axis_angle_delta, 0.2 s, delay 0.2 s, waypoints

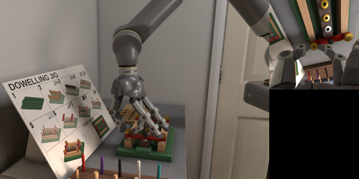R 616 -25 949, -3 1 -100, -75 66 3, 22, tips 0 -24 176, 30 122 160, 0 21 178, -30 122 159. Base. Camera 743 673 1243, -20 -95 -23, -98 20 2

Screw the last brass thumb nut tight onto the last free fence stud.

position: 0.1 0.0 0.0; rotation: -0.03 0.01 -1.00 51.8; gripper: 0.8; thumb: 0.0 0.4 -0.1; index: 0.0 -0.4 0.4; middle: 0.0 -0.5 -0.2; ring: 0.0 -0.9 0.7
base: 0.0 0.0 0.0
